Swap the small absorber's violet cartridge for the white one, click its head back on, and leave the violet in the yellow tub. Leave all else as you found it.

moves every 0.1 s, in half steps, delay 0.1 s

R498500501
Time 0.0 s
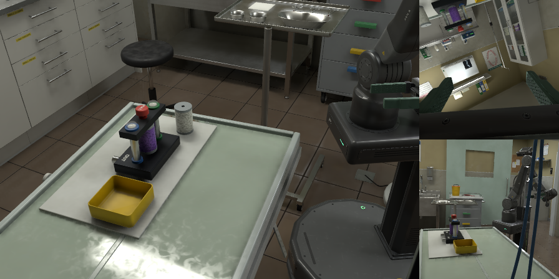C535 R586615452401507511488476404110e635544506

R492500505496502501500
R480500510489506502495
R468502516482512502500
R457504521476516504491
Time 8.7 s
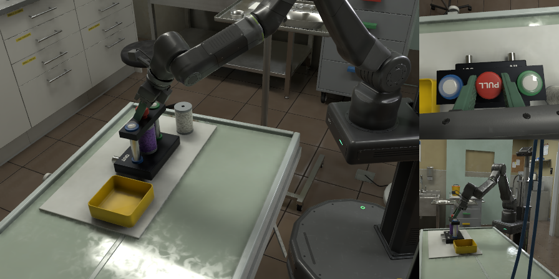C535 R446655505453587517535500594035e556567515

R504456502
R505442504
R505440504
R501460502
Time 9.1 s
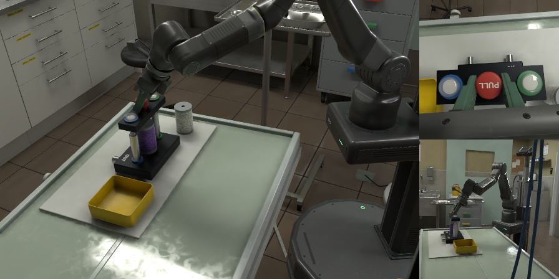C535 R447647505454587517535500594035e558565516

R498476501
hold
hold
hold
R523496492
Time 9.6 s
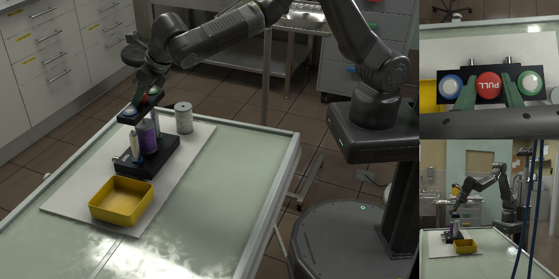C535 R447644505454587517535500594035e559564516

R548496483
R575496472
R589504468
R581532471
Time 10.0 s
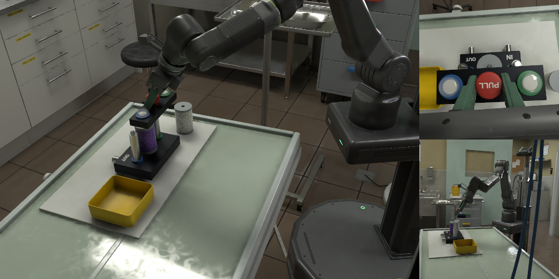C535 R458644500453587517535500594035e565559516

R560566478
R531594489
R511604498499500498500
R504606502
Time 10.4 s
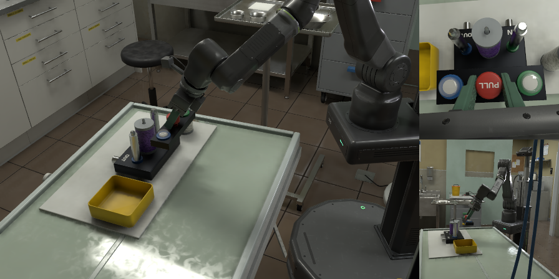C535 R469660496454587517535500594035e569558513

R504600502
R504584502
R502564503
R502542503
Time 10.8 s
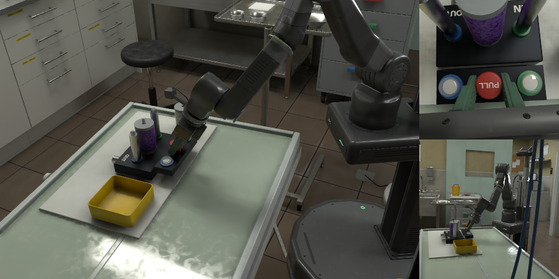C535 R469681496454587517535500594035e560566508

R504528502500500500516
R503512501
hold
hold
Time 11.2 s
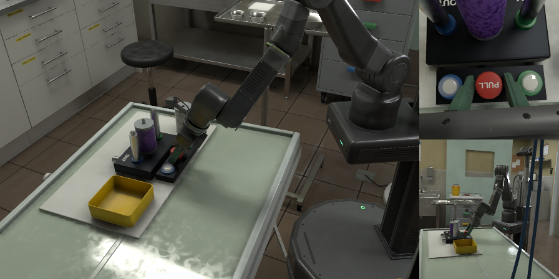C535 R469686496454587517535500594050e556570507

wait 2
R501480502
R501456502500500500509
R501426502
R498408504500500500514
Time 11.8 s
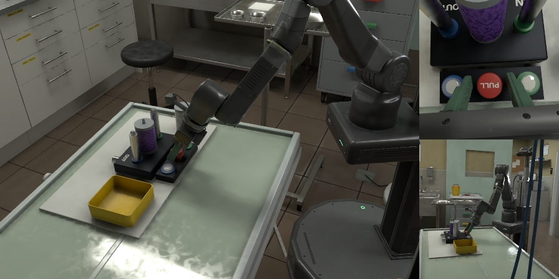C535 R468682496454587517535500594051e558568508

R487404509
R475412514
R472436516501500502500
R477458513
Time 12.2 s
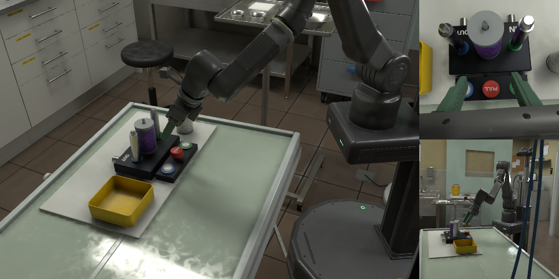C535 R465662498454587517535500594065e565561512

R488480508
R496492505
hold
hold
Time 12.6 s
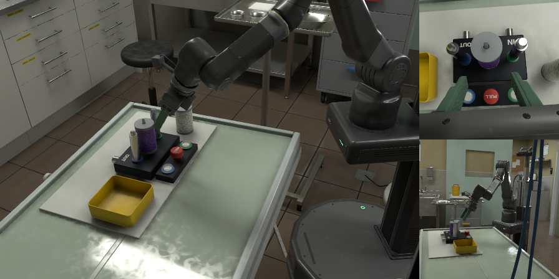C535 R462657499453587517534500594065e565560514

R484502508
R465508516
R453516519
R452520517
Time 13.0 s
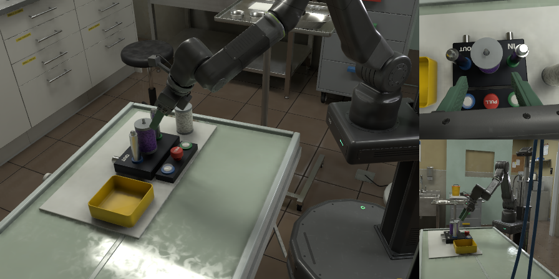C535 R458658501453587517535500594065e562562514

R460526516
R471532514
R480532510
R484526508
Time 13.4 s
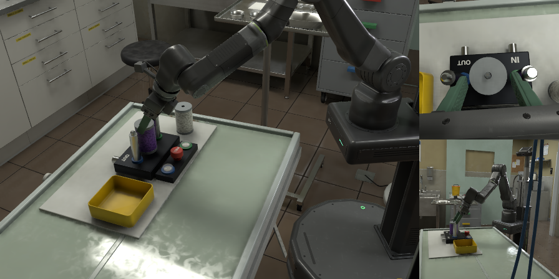C535 R449664504453587517535500594065e554569514

R492514505
hold
R503498501
R503498501500500500494
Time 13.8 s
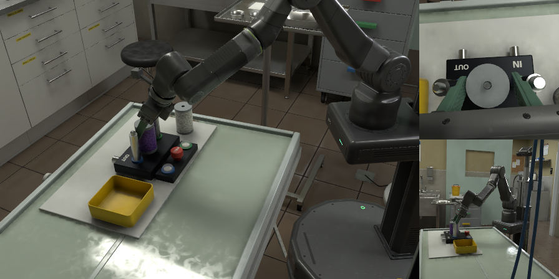C535 R447668505453587517535500594065e552571513

hold
hold
R503498501500500500494
R503498501500500500494
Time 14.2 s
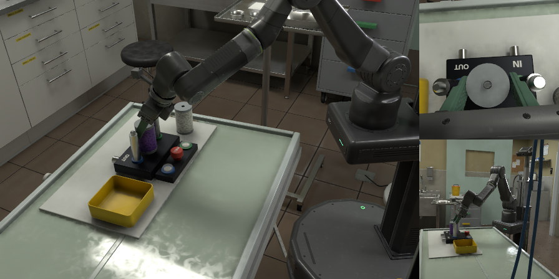C535 R447668505453587517535500594059e552571513

R501498502500500500494
hold
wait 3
R503476501
R503450501
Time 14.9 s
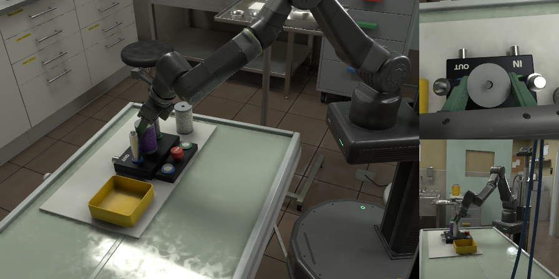C535 R447668505454587518535499594056e552571513

R501422502
R502410503
R502404503
R503406501
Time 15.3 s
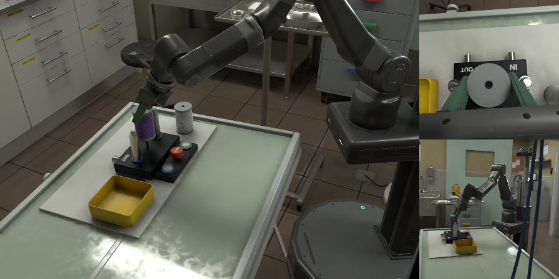C535 R447654505453587517534500594056e556566515

R500408493
R497416478498494501500
R490444444498484501500
R484474410500474500500
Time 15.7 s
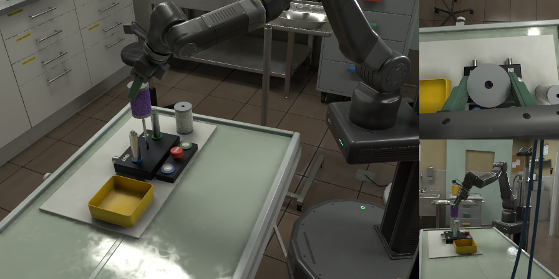C535 R446635503453587516533500594056e561562516

R478496390501470502500
R479502387501470502500
R482518392500470500500
R483534397498470501500
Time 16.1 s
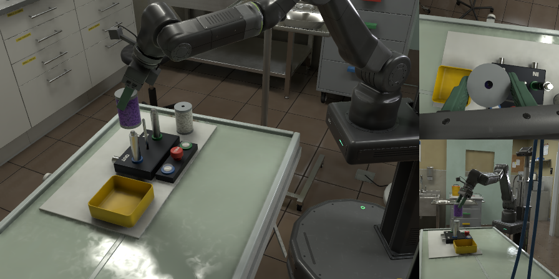C535 R442632481451587507513499599056e557569507

R483554408498474501500
R485570419498476501500
R488578431498480501500
R492578443498484501500
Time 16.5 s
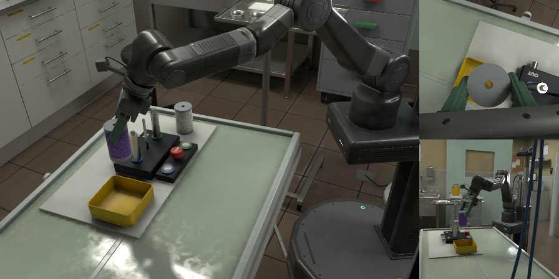C535 R438644460450587496493500600056e551581498

R495564467500490500500
R500546488500494500500
R503522498
hold
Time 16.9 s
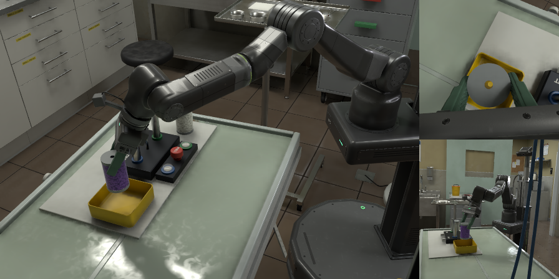C535 R436659451451587492484500599056e548589493

hold
R502496503
R502498503
R502510503
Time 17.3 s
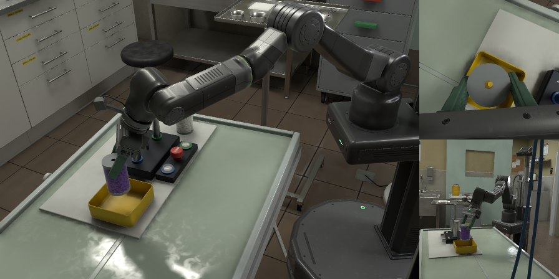C535 R436660451451587492484500599056e548590493

R502526503501500502500
R501544502
R501550502
R502544503
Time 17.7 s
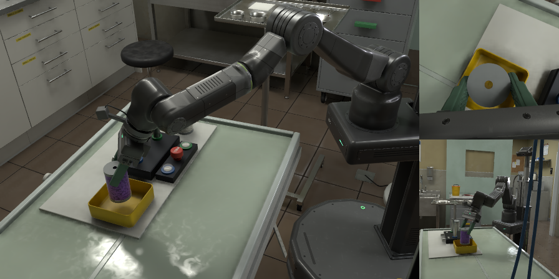C535 R436667451450587492484499599056e547591492

R502532503
R504522502
R503518501500500500524
R501510502
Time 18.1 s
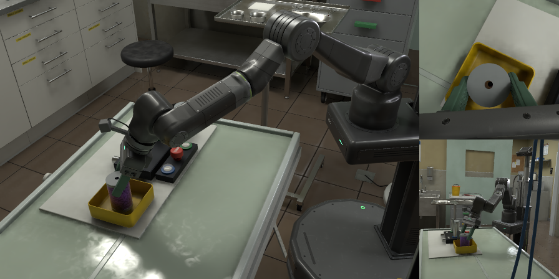C535 R436675451450587492484499599056e545594491

R502502503
hold
hold
hold
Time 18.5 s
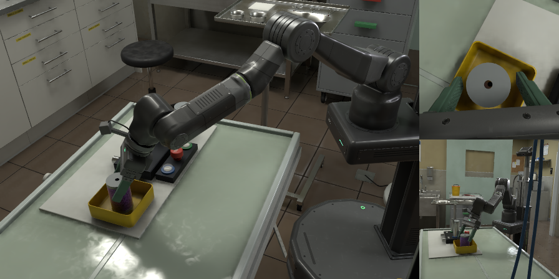C535 R436676451451587493484499599080e545595491

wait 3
R512480504
R525460505
R538436506
R545422511
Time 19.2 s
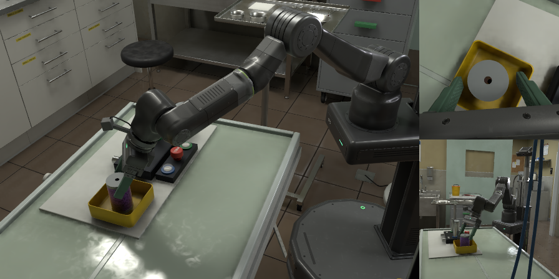C535 R438672452450587493484499599080e547591492

R552418525500502500500
R556424542502506499500
R556444564501508497500
R551466581499510498500
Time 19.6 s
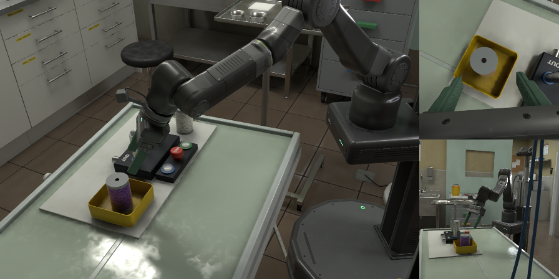C535 R449655457450586494486499599080e557575497

R545484595499510498500
R542494597501512497500
R541498600501512497500
R541498600499512498500
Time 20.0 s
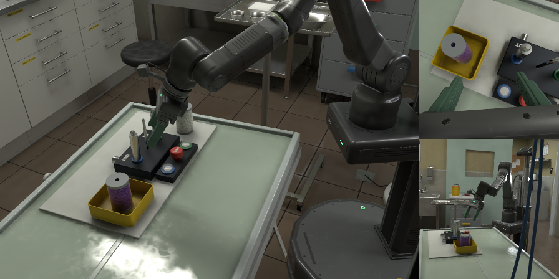C535 R459651475451587497493500600080e566562508

R541498600499512498500
R540498598502512499500
R540498598502512499500
R541498600499512498500
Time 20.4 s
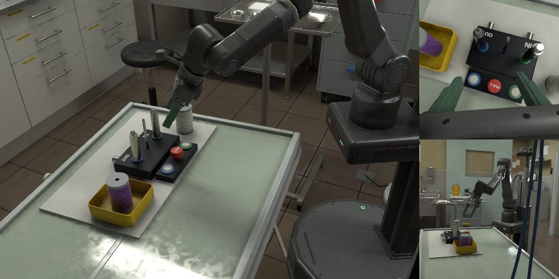C535 R468651497452588501502500600080e573553518

R541500600499512498500
R543500599501512497500
R542500597501512497500
R541502595501512497500
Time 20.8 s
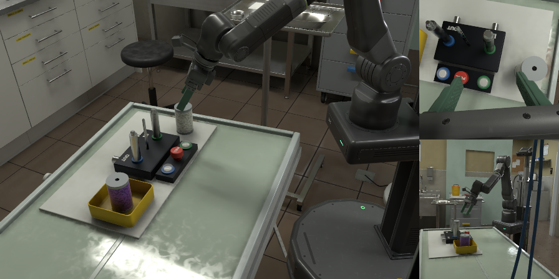C535 R476651518453588505511500599080e579548528

R536522584502510499500
R528540565500508500500
R515546538
R505540516
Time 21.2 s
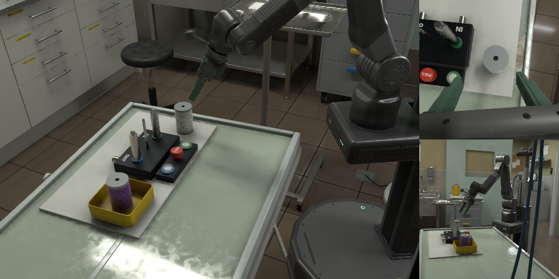C535 R484656536454589508518500598080e582546534

R504524502
hold
R503498501500502500500
hold
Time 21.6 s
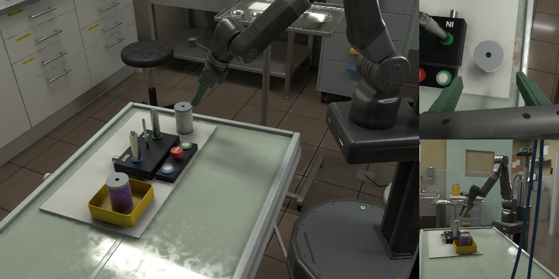C535 R485661538454589508519500598080e579547534

hold
R486504504
R472512509
R463528510
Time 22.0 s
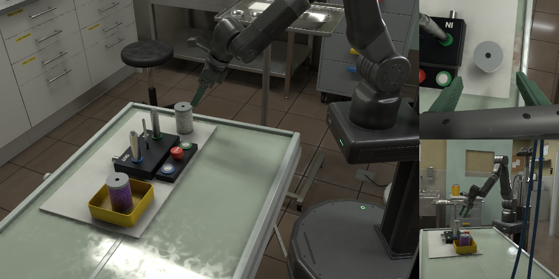C535 R483662538455589509519500598080e578548534

R463540510500500500497
R467546507
R474542505501500502494
R483534504
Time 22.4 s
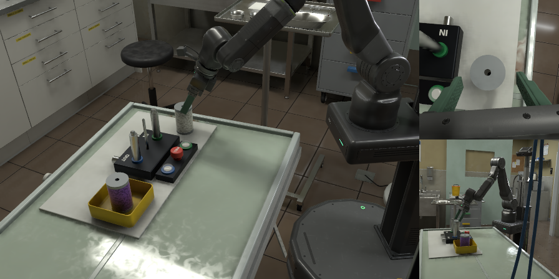C535 R475670540455589509519500598080e567553533

R488526503
R495514503
hold
hold
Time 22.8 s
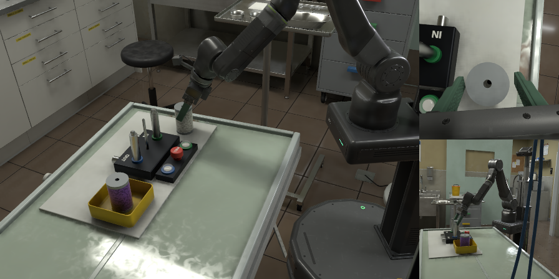C535 R472676541455589509520500598074e562557533

R502498499500500500494
hold
hold
hold
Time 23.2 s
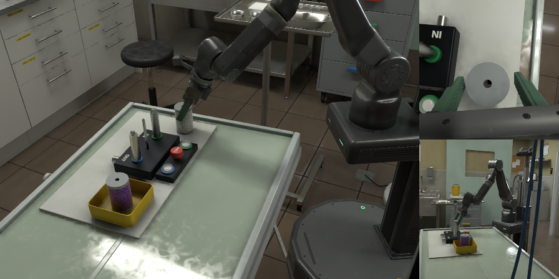C535 R472676540455589509520500598074e562557533

hold
R501498502500500500494
hold
R503498501500500500494
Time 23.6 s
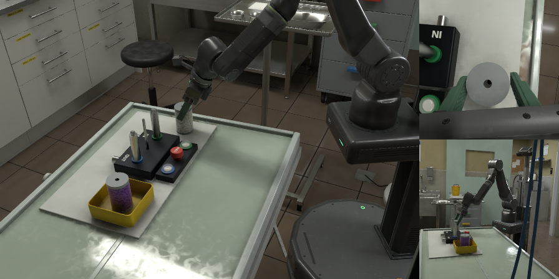C535 R472676540455589509520500598062e562557533

hold
R503498501500500500494
R501498502
hold
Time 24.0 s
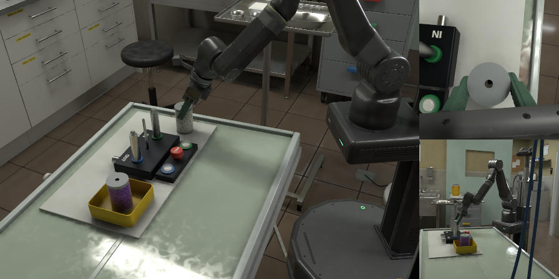C535 R472676540455589509519500598055e562557533

hold
R501498502500500500494
hold
hold
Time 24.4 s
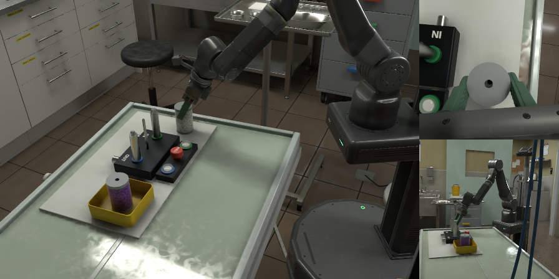C535 R472676541455589509520500598055e562557533

R502498499
R502494499
R502476499
R503450501
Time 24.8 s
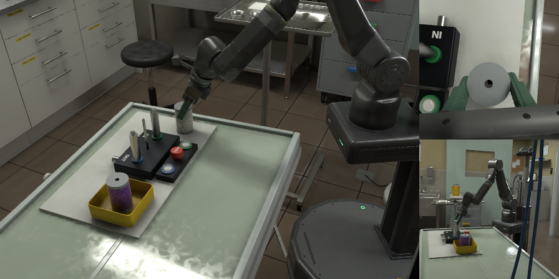C535 R472675540455589509520500598055e562557533

R503420501
R503398501
R502388499
R498388497
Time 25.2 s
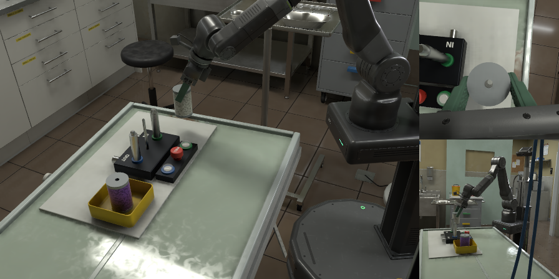C535 R472657540455589509519500598055e571551534

R488394482500502500500
R473406463500504500500
R457438437501508502500
R445468419501512502500
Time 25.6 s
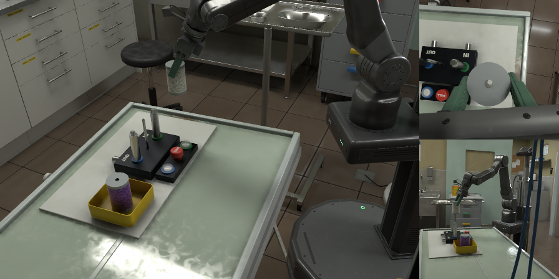C535 R468636535455589510522500598055e579547534

R438488409500512500500
R438496409498510501500
R442500414499510503500
R449502421499510503500
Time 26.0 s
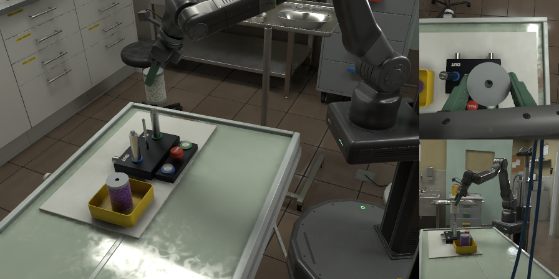C535 R454634515456589514530500595055e568554525

R464512445498508501500
R481522472
R495516492
hold
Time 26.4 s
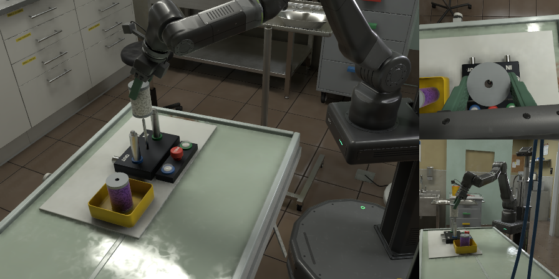C535 R447638505457589516535500594055e560563517

hold
R504506502503500501500
R504518502
R503520501
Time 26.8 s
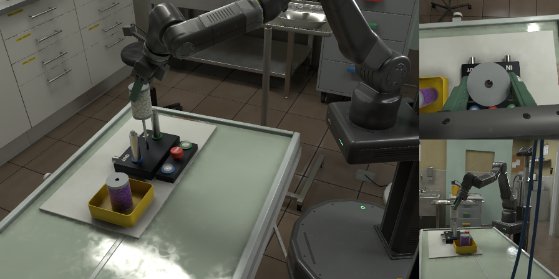C535 R447640505457589517535499594055e559563517

R504516502
R504518502
R501526502
R501542502
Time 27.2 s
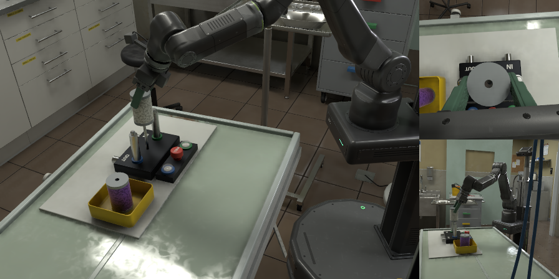C535 R447644505457588517535499594055e558564516

R504556502
R503562501
R501562502
R501558502
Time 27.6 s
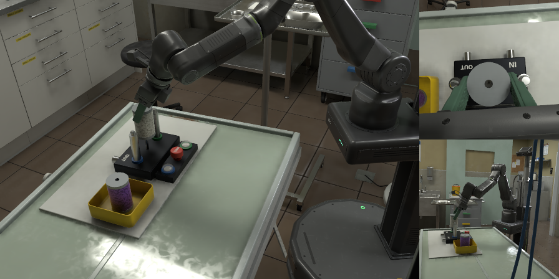C535 R447657505457588517535499594055e555567515

R503550501
R504538502
R504524502
R503510501
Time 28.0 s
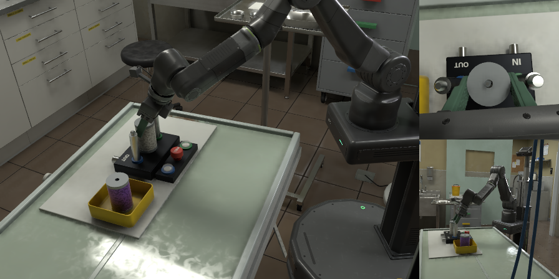C535 R447668505457588517535499594055e552571513

R503502501
hold
hold
R501498502500500500500
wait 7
R501498502500500500510
hold
hold
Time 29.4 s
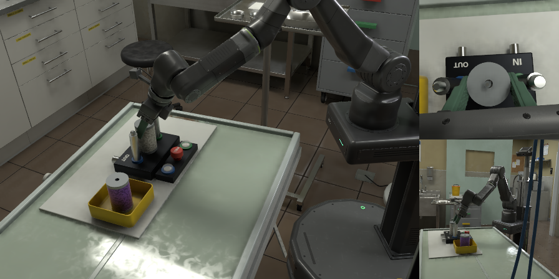C535 R447668505457589517534499594055e551572513

hold
hold
hold
R504494499
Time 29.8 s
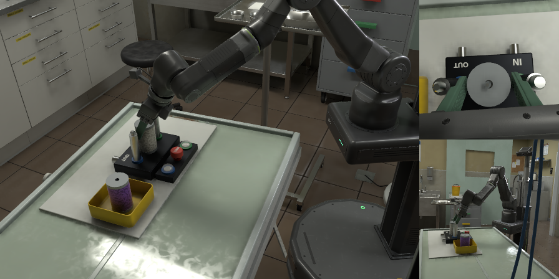C535 R447668505457588517535499594065e551572513

R512482497
R523466495
R531450492
R539446487500500500496
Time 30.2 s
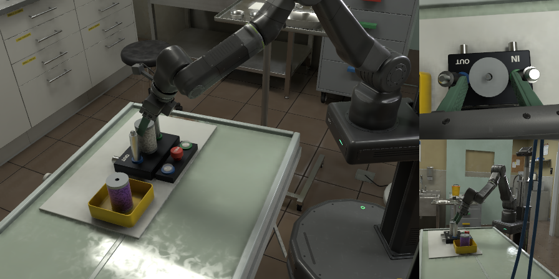C535 R450663504456588517534499594065e554569513

R558464479501500502500
R575484472499500503494
R586502470499500503500
R587516469501500504494
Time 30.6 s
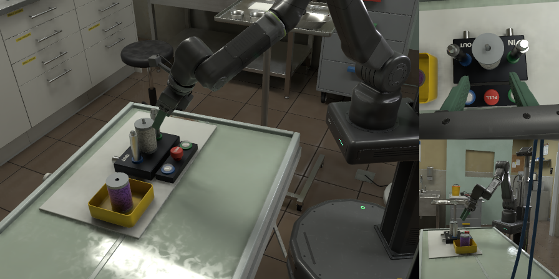C535 R463657498455588517535500594059e564561513

R573536474
R555550481
R529550490
R514536496498500501500
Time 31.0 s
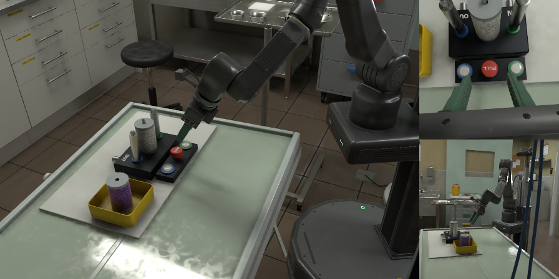C535 R477666493454587518535499594053e571557511

R506518501
R502504503500500500497
R501498502500500500497
R501498502
